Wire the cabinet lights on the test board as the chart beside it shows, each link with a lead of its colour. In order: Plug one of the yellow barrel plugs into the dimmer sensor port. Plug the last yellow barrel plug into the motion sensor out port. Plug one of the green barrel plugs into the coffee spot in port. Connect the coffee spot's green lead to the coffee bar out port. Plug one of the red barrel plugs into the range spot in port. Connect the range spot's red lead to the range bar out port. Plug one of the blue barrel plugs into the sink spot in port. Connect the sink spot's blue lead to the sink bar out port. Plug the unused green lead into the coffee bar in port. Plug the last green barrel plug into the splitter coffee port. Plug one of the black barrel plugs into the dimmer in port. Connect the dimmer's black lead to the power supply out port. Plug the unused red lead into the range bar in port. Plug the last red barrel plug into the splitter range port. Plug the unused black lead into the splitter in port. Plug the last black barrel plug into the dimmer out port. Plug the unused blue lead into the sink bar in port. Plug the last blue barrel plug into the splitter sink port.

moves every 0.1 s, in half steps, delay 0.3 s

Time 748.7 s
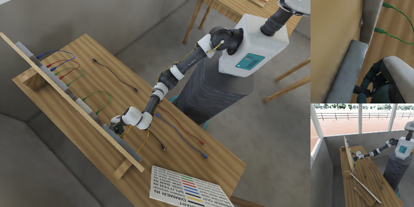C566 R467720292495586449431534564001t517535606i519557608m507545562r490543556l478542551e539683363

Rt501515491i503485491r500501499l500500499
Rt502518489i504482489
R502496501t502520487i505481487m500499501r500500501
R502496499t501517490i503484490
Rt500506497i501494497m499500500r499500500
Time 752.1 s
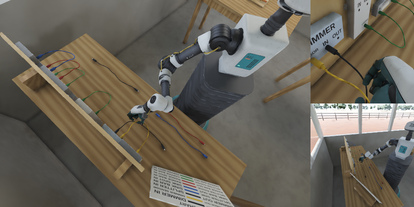C566 R495717307493587451412518544012t518528607i517567607m507544574r490540566l479539560e544692394

B507548499
B506538500
B504522500
hold
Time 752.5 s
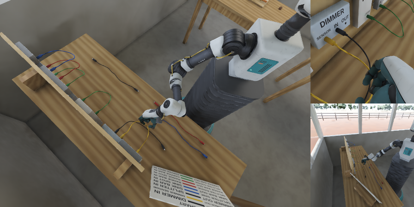C566 R516716299492587452412517544012t518528607i517567607m507544574r490540566l479539560e563692387

hold
hold
hold
hold
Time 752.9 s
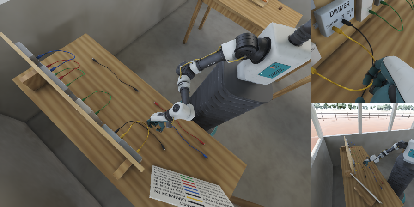C566 R520717297493587452412517545012t518528607i517567607m507544574r490540566l479539560e567691385

hold
hold
hold
hold
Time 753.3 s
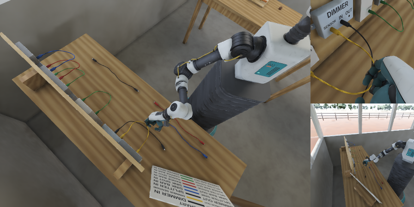C566 R520717298493587452412517544012t518528607i517567607m507544574r490540566l479539560e567692385

hold
R508500498501496502500
R512504492501492502500
R517510489501484504500
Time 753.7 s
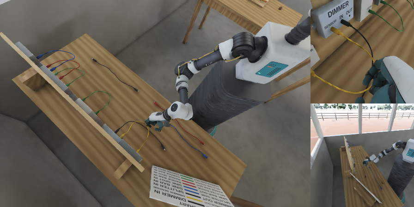C566 R519717298493587452412518544012t518528607i517567607m507544574r490540566l479539560e567691385

R522518483504476505500
R528526481504472505500
R530528476502468506500
R532528476502466508500
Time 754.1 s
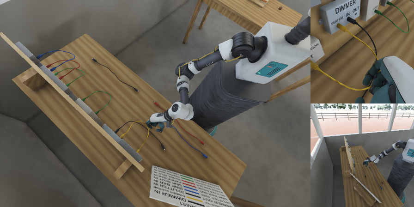C566 R523720295496588452407515534012t518528607i517567607m507544574r490540566l479539560e570694385

R534528475502466508500
R533530478502466508500
R533530478500466508500
R532530476500466508500
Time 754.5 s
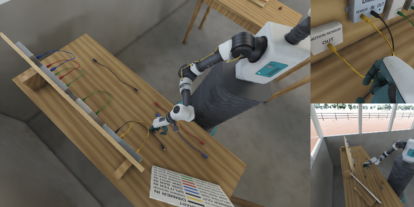C566 R530726290503589454401509511012t518528607i517567607m507544574r490540566l479539560e577698386

R530528476500466508500
R531526478500468506500
R526522482499474504500
R519514486499482504500
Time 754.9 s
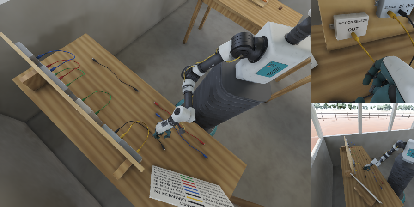C566 R536734285510590457401503485012t518528607i517567607m507544574r490540566l479539560e583702386

R512508492499490502500
R505502496499496502500
hold
R502498499500500500500
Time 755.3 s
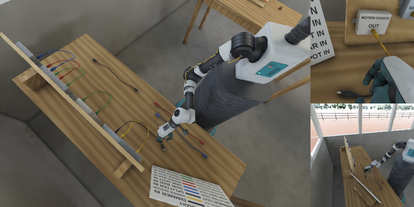C566 R541738282513590458404500471012t518528607i517567607m507544574r490540566l479539560e585703386

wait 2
R501500498500496500500
R502508491500492500500
R499520484500486500500
R499530475500482500500
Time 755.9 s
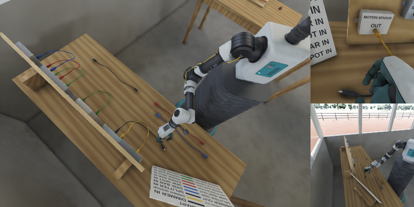C566 R541738282513590458405500470012t518528607i517567607m507544574r490540566l479539560e585703386

R496534474500482500500
R498536478500482500500
R500534485500488500500
R502530491500494500500
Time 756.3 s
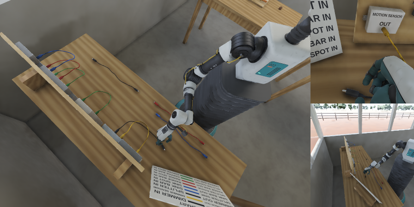C566 R540744278518590460409500460012t518528607i517567607m507544574r490540566l479539560e586703382

R501522498
R502518499
R502512501
R502504499
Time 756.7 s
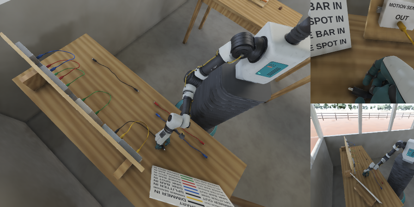C566 R540751275521590462412501452012t518528607i517567607m507544574r490540566l479539560e587703379

R502502501
R502502501500500500500
Rt499500500
Ri500500501
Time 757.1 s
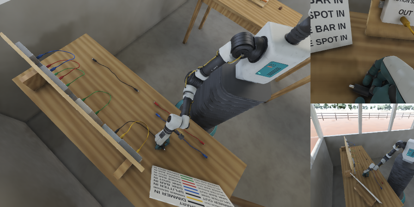C566 R540753275521590461412500452012t518528606i517567607m507544574r490540566l479539560e587704378

hold
Rt500505501i501495501
Rt500505500
Ri500495500
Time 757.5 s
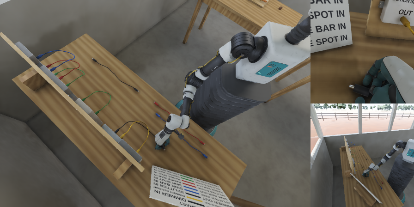C566 R540753275521590461412500452012t518528606i517566607m507544574r490540566l479539560e587704378

Ri500495500
Ri500495500
Rt500502500i501495500
Rt500499500i500499500
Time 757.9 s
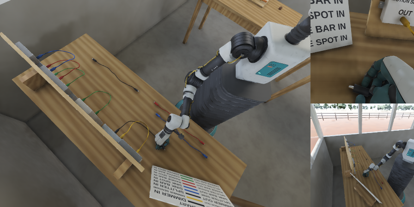C566 R540753275521590461412500452005t518532606i518562608m507544574r490540566l479539560e587704378

Rt500503498i500497498m500500499r500500499l500500498
Rt500506496i501494496m500500497r500500497l500500497
Rt501508496i502493496
Rt501508497i502491497m500500497r500500497l501500497
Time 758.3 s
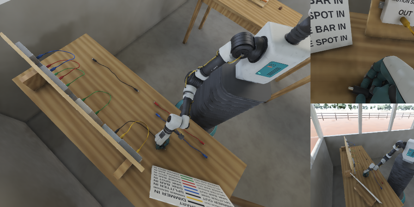C566 R540753275521590461412500452004t518532606i518558608m507544574r490540566l479539560e587704378

Ri501491497m500500497r500500497
Rt500508497m500500497l501501498
Rt500509496i501491496m500500497r500500497l500500498
hold
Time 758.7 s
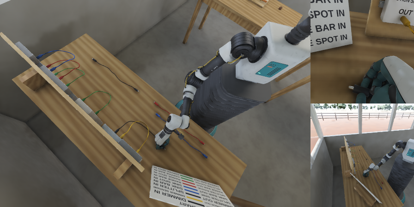C566 R540754275521590461412500452001t518534605i520557607m507544570r490540562l479539556e587704378

Rm500500497r500501497l500500498
R502498501
R502490501m500500497r500501498l500501498
R500472500499504498500t500508496i501492496m500501498
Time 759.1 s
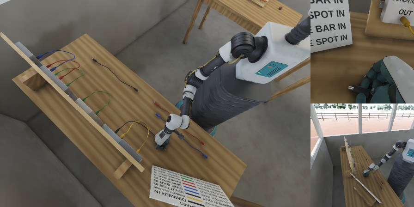C566 R540754275521590461412500452001t518534606i519557607m507544566r490540559l479539553e587704378

R500448500498506499500t500505498i501495498m500501498r499501498l500501499
R501434502498508499500t500504498l500501499
R497426505498512499500r499502499
R488424508499516496500m500500501r500501500l500501500
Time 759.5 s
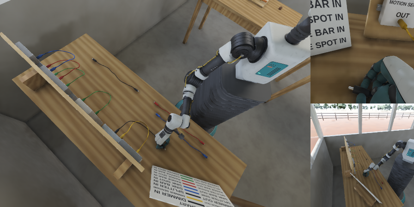C566 R540748276521589460411501455002t518534606i518557608m507545563r490541557l478540552e586703380

R476430511502522493500
R467436514505526490500
R461440518507530489500
R458444521507532488500
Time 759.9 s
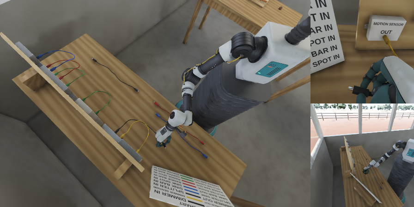C566 R537733277519589457406503466002t518534606i519558608m507545563r490543556l478542551e580700382

R456446521505532488500
R458444521505532488500
R458444521505532488500
R456444521504532486500
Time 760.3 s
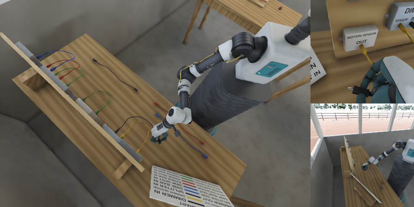C566 R527721282516589457401513489002t518534606i519558608m507545564r490543556l478542551e570694381

R456446521502532487500
R456446521502532487500
R459446523502530487500
R460446520500530487500
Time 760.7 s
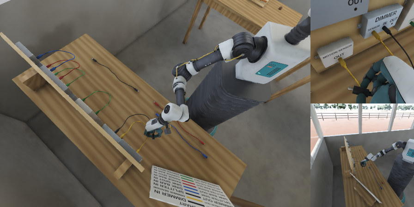C566 R517710286515588455404523513002t518534606i519558608m507545564r490543556l478542551e560685379

R460452514499532490500
R462462505500532492500
R466472491498534494500
R473484481499532496500
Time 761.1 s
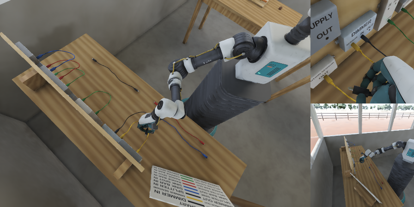C566 R508700290512587452412532536002t518534606i519558608m507545564r490543556l478542551e553676376

R480492475500530500500t501505498i501494497
R485496477501524502500t501504498
R491498484501516502500i500495497m500500499
R498496492500508500500
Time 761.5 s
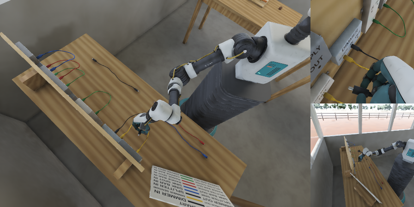C566 R500696287503586449424535555002t518534606i519557608m507545564r490543556l478542551e557678362

R501496498
hold
hold
hold
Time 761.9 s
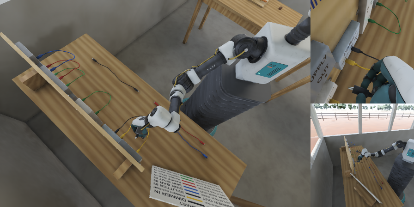C566 R499696284499586450429535561002t518534606i518557608m507545563r490543556l478542551e560678355

R499496498501502502500
R494494493
R487494485502502499500i501494497
R481494479501504498500
R480494475501506498500
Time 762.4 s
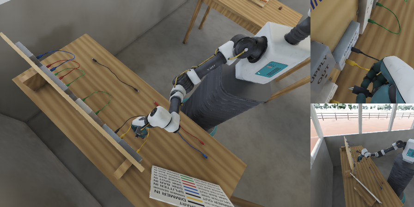C566 R498696284498587450429534562002t518534606i518557608m507545563r490543556l478542551e560677353

R478494475502506499500
R483494478
R489494484500504500500
R493496490
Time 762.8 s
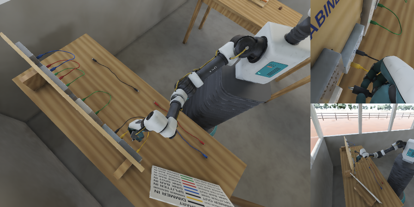C566 R493696279498587451432535564002t518534606i518557608m507545563r490543556l478542551e562672343

R496496493
R499494496501502502500
R499496496t501505498
Rt501507497i501492496
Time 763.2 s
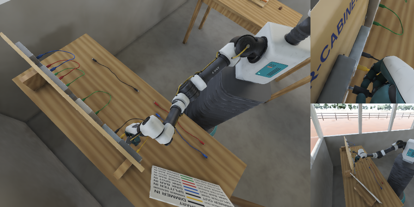C566 R490696275498587452433535566002t518534606i518557608m507545563r490543556l478542551e563669337

Rt502508497i502491495
Rt502509496i502490494
Rt502510496i502489494
Rt502510495
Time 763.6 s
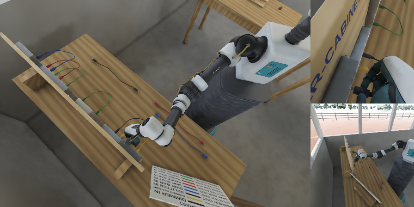C566 R490695275497588452434534567002t517534606i518557608m507545563r490543556l478542551e564668336

hold
R499496498500502500500t503517490i504484489m500500501
R498496494501504498500t504523486i505479485
R495494491501506498500i505479484
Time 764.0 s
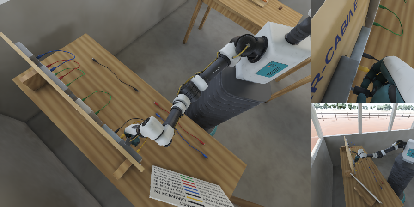C566 R490695275497588452434534567002t517534606i518557608m507545563r490543556l478542551e564668336

R492494486501510498500t504523486i505478484m500500499
R491494484502510499500
R494494485502510499500
R494494485
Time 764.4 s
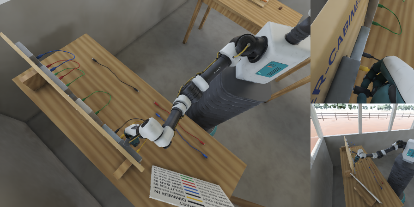C566 R489695274496588453437534569001t516535606i518557608m507545564r490543556l478542551e565664332

R494496487500502500500
hold
hold
R496496493497494503500
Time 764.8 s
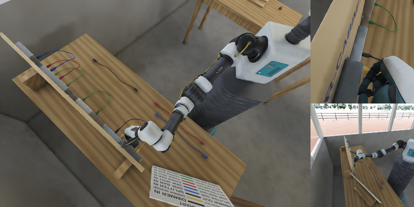C566 R489695273495589455441534573001t514535606i518558608m507545563r490543556l478542551e566660329

R499496498495488504500
R501496504495486504500
R504494507497486503500
R506494507499490502500t506523485
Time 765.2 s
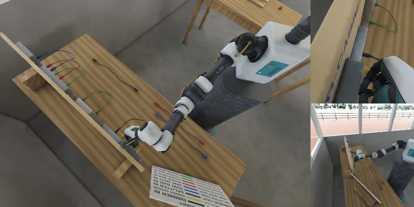C566 R489696273495588454439534572000t514535606i518557608m507545563r490543556l478542551e565664331

R506494507498494501500
Rt504522486i505480486r500501499
Rt503518489i504483489m500501499l500501499
Rt502516490i503485490
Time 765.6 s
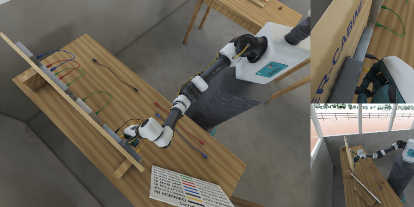C566 R489696274497587452433534566001t516535606i519557608m507545563r490543556l478542551e564668336

Rt503518489i504483489
Rt503521486i505480486m500500501l501499500
R503494503t503523484i505478483
R501496502t502518488i504483488
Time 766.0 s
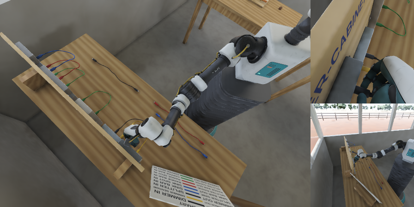C566 R489696274498587451432535565001t517535606i519557608m507546562r490544555l478543550e564668337

Rt501507497i501493497m500500499l500501500
Rt500499500i500501500
Rt501496501i500503500
R502496501t500495501i499505500
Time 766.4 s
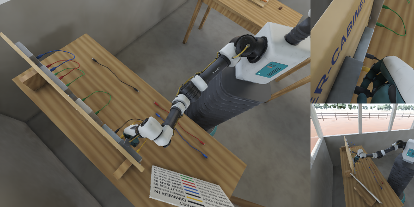C566 R489696274498587451432535565001t516535606i518557608m507546562r490544555l478542550e564667336

Rt501491501i499510499m500499505r500498504l500500502
Ri499508499l500498503
Rt501498499i500504500m500498508r500498507l501498504
Rt500502498m499499507r500499503l501497506
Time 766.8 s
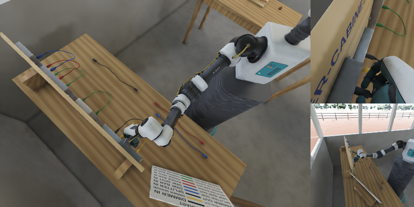C566 R489696274498587451432535565010t517528608i518563608m507545563r490543556l478543551e564667336

R504492505t500503499i500499500m499500506r500500502l501499504
R505484509m500500504r500500502l500500503
R506474515500498500500l500500502
R510464520501498502500r500500502
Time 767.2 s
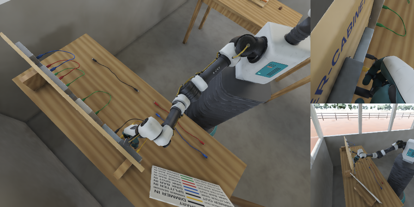C566 R489695274498587451432535565013t517527606i518567608m506543572r490541562l478540557e564667336

R522454525502494506500r500500502
R538448528502490508500
R555454530501486510500
R565466531502482514500r500499501
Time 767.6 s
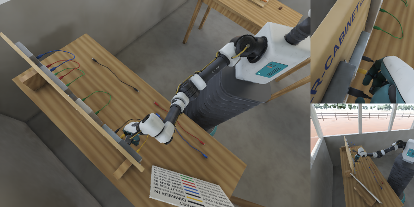C566 R491689277497587452430533564012t517528607i517567608m507543574r490541564l478540559e562669340

R569494529502480514500
R569520528500480515500
R561540523500482513500
R552546520499484511500
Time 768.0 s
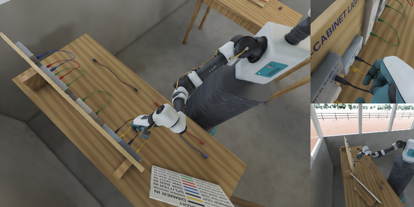C566 R503683284494588452420525555012t517528607i517567608m507543574r490540566l478540559e561678353

R536534514500490506500
R523518508499494502500
R511508503
R504500501500498500500
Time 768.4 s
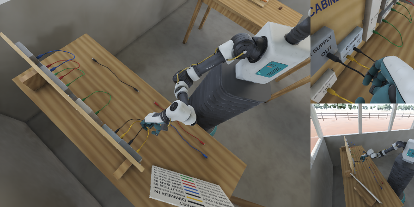C566 R514691288492587451413518546012t517528607i517567608m507543574r490540566l478540559e562685367

hold
hold
B499504500
B497513500
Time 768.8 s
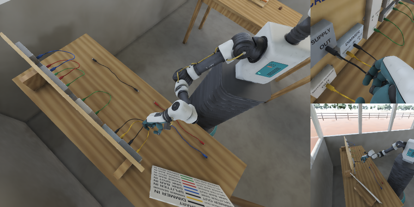C566 R515693288493587451412518544012t517528607i517567608m507543574r490540566l478540559e562686369

B493526501
R513492500501500502500 B490538501
B488546501
R511492501 B487549501
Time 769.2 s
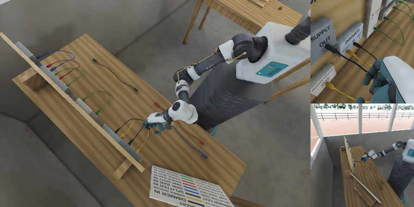C566 R519694288493587451412518544012t517528607i517567608m507543574r490540566l478540559e569686369

B488546501
B489540501
B492530500
B496517500
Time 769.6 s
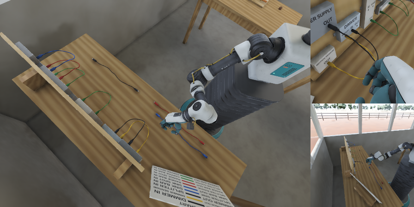C566 R544692289492587451412517544012t517528607i517567608m507543574r490540566l478540559e590686369

hold
hold
hold
hold
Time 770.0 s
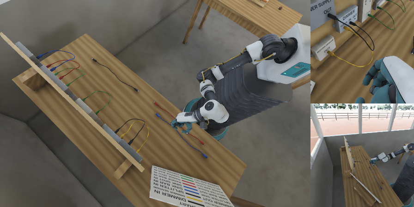C566 R552692290492587451412517544012t517528607i517567608m507543574r490540566l478540559e598686370

hold
hold
hold
hold
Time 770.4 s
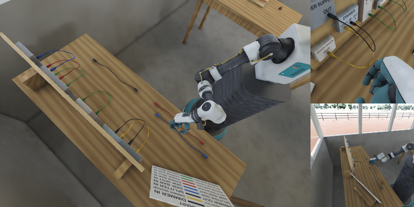C566 R551693290493587451412518544012t517528607i517567608m507543574r490540566l478540559e598686370

hold
R506502500500496500500
R516506499501492502500
R527514500501484502500
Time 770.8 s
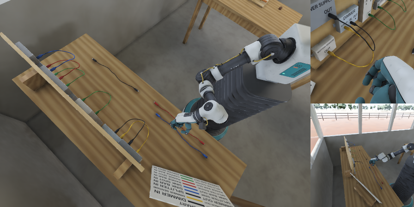C566 R551693290493587451412517544012t517528607i517567608m507543574r490540566l478540559e598686370

R535522500501476502500
R542530500501470504500
R546536501502466506500
R550538500503464503500
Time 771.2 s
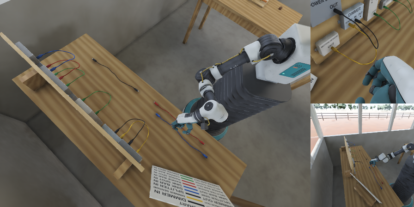C566 R556697289498587451407516533012t517528607i517567608m507543574r490540566l478540559e599688375

R550538500503464503500
R549540498501464504500
R549538498499464504500
R549538498499464504500
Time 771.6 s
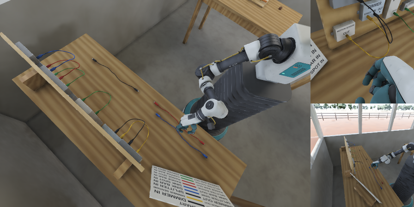C566 R566706290507588453401513508012t517528607i517567608m507543574r490540566l478540559e602691384

R550538500499464504500
R549538498499466504500
R549538498499466504500
R549538498499464504500
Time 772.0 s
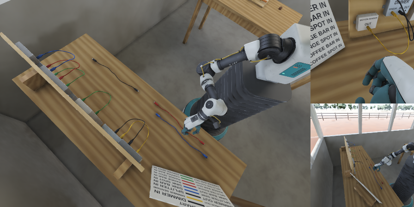C566 R577715290516589456402509482012t517528607i517567608m507543574r490540566l478540559e606693392

R549540498499464504500
R549540498499464504500
R551540497499464504500
R549538498497466505500
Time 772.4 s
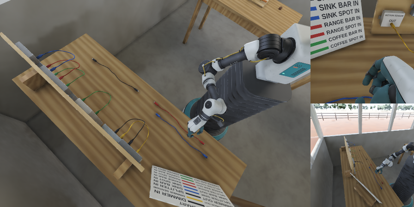C566 R588723290524589462410506456012t517528607i517567608m507543574r490540566l478540559e612697397

R549538498497466505500
R543534498499468502500
R539530499499472502500
R527520498499482502500
